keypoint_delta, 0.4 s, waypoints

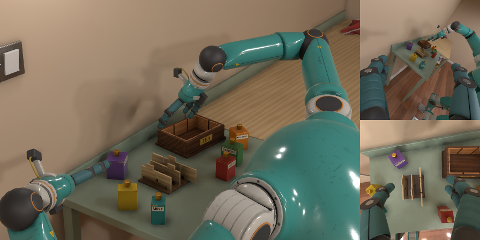R -5 723 1584, -41 87 29, 63 4 77, 107, tips 0 -63 146, 12 61 147, -12 61 147. L -214 617 1061, 19 27 94, 92 -38 -8, 126, tips 0 75 145, 12 -74 147, -12 -74 147. Base. Camera 918, 0 42 91, 100 -1 0

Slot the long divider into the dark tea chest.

R500525500517501519483499481t500510500i500482500m500482500 L500500500500500500500500499
